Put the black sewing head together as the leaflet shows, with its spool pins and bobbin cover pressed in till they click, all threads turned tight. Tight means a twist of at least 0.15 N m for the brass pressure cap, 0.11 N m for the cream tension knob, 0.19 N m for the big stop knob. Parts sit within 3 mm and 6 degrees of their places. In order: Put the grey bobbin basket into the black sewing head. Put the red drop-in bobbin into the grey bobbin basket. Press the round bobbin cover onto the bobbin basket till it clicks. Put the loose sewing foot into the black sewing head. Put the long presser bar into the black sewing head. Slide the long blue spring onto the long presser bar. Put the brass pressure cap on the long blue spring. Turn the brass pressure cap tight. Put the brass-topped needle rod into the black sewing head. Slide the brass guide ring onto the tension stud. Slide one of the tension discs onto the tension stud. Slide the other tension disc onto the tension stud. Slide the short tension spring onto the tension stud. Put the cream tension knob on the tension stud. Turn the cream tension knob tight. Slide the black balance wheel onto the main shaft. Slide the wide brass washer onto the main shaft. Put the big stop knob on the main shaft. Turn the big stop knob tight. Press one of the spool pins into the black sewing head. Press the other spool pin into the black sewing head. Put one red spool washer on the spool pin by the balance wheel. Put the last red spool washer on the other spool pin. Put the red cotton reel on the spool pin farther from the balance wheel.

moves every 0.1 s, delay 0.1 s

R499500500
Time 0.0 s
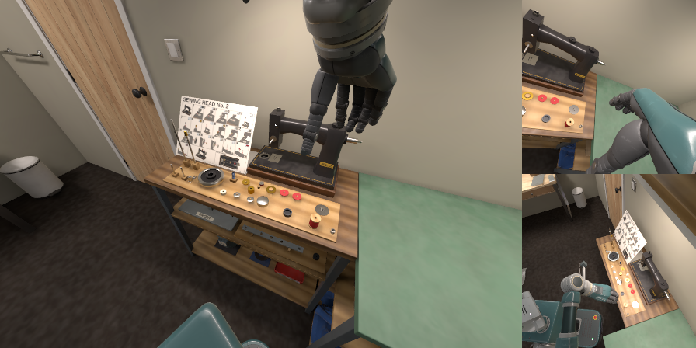C540 R527533315499600500572501570096t515488623i521606624m504606625r487607622l472604602e570493241 E546540

B500501503
B501503510
B503505521
B504508533
R498500501 B505511544
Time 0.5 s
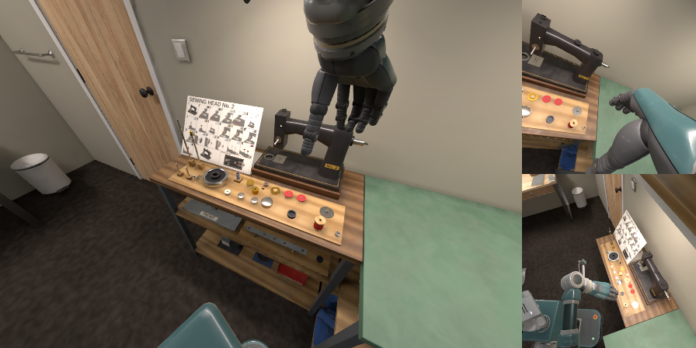C540 R527533315499600500572501570096t515488623i521606624m504606625r487607622l472604602e570493241 E546540

B505514554
B506516562
B507518569
B508520574
B508521579
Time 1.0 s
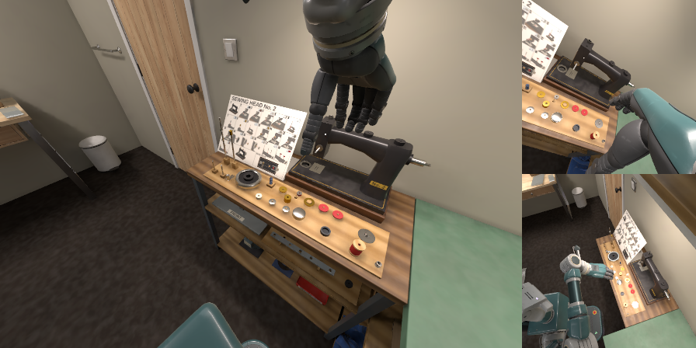C540 R527533315499600500572501570096t515488623i521606624m504606625r487607622l472604602e570493241 E546540

B508521582
B508521585
B508522585
B508522584
B508521580
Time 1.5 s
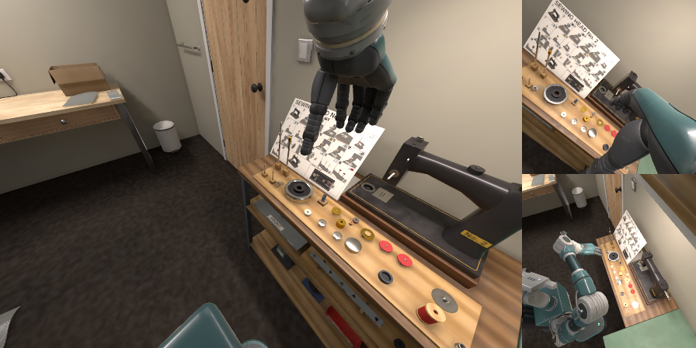C540 R527533315499600500572501570096t515488623i521606624m504606625r487607622l472604602e570493241 E546540

B508520576
B507518570
B507516564
B506514555
B505512546
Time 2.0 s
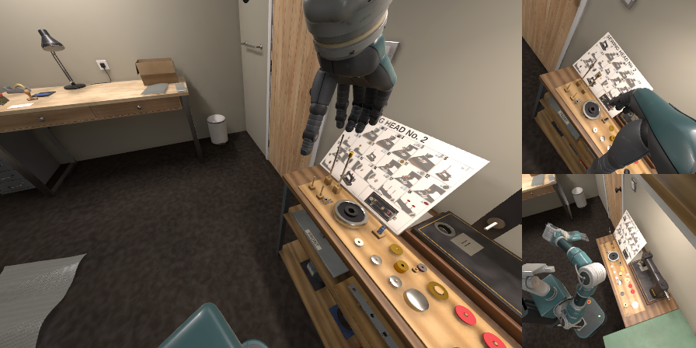C540 R527533315499600500572501570096t515488623i521606624m504606625r487607622l472604602e570493240 E546540

B504509536
B503506526
B502503514
hold
hold
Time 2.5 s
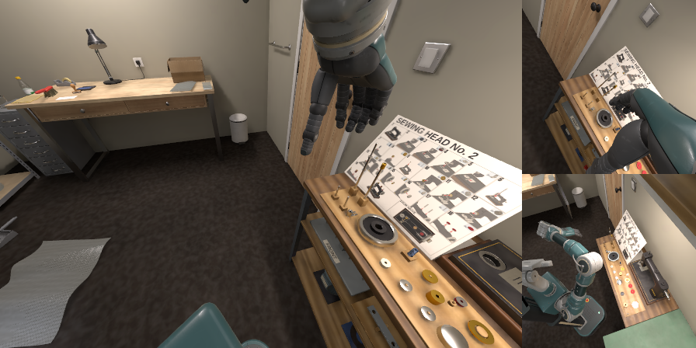C540 R527533315499600500572501570096t515488623i521606624m504606625r487607622l472604602e570493240 E546540

hold
hold
hold
hold
R499496500e500497500
R499490499e500491500
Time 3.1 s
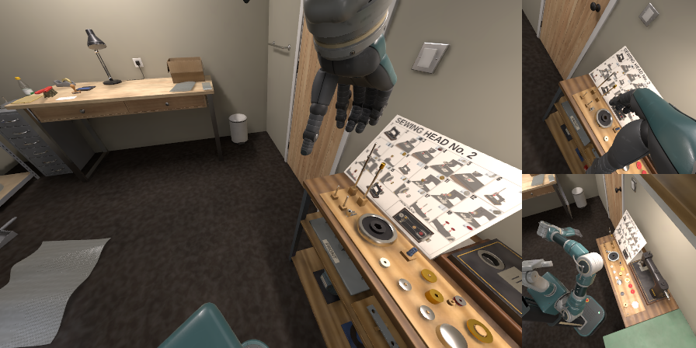C540 R527533315499600500572501570096t515488623i521606624m504606625r487607622l472604602e570493241 E546540

R498483499e500484500
R498477499e500479500
R498473500e499477500
R499475500e500478500
R499478500e500479501
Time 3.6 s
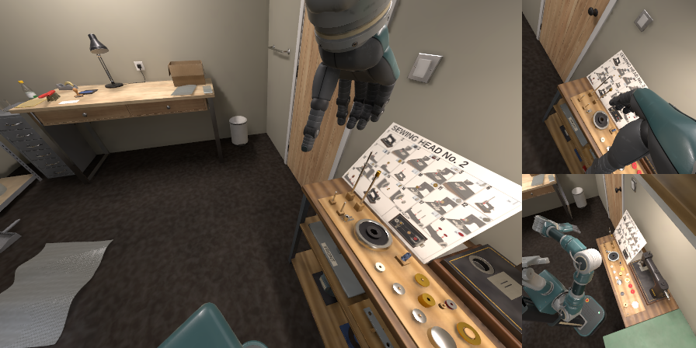C540 R527531315499600500572501570096t515488623i521606624m504606625r487607622l472604602e570492240 E546540

R499478500e501479500
R499478499e500479500
R498479499e500479500
R498480499e501480501
R498479500e501479501
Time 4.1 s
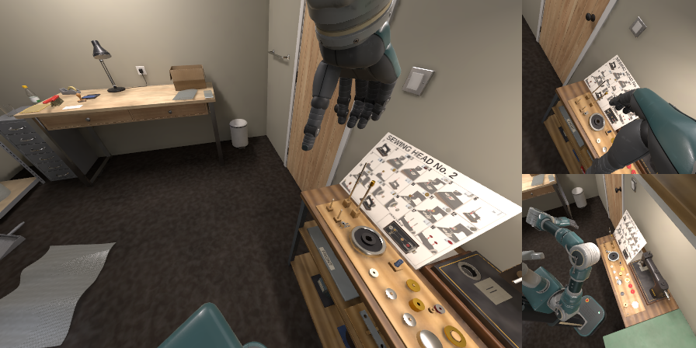C540 R527531315499600500572501570096t515488623i521606624m504606625r487607622l472604602e570492240 E546540

R499479500e501478501
R499480500e501478500
R499485499e502480501
R498492499e502488501
hold
